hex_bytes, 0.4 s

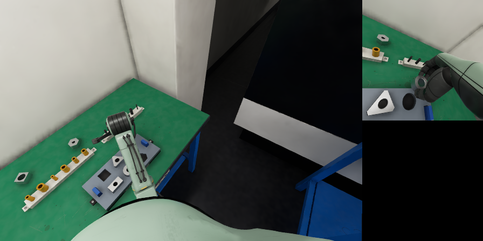R -281 671 454, -1 100 1, -45 -1 89, 39, tips 20 27 149, 31 85 150, 8 85 150, -14 52 67. Base. Camera 772, 0 77 63, 100 0 0

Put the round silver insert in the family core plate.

75D6069097F97FA840C9D800800800800800800800800800800800800800800800
